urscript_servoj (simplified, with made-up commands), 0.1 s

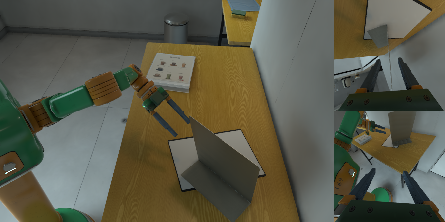R joints 77 43 -35 100 -59 90 -10, 333 -39 266, -6 83 -56, 96 -11 -27, 80. L joints 128 28 91 110 112 96 32, 301 501 175, 83 19 -51, -5 96 28, 50. Torso joints 662. Camera 707 87 813, -54 47 -70, 65 76 1
right: servoj([1.3400, 0.7493, -0.6097, 1.7421, -1.0279, 1.5662, -0.1685])
right: rq_move(0)
left: servoj([2.2400, 0.4949, 1.5950, 1.9251, 1.9597, 1.6743, 0.5564])
left: rq_move(95)
set_torso([0.662])

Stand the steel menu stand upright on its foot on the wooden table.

right: servoj([1.3392, 0.7497, -0.6100, 1.7427, -1.0294, 1.5653, -0.1688])
left: servoj([2.3208, 0.5088, 1.5095, 1.9471, 1.8691, 1.7089, 0.5279])
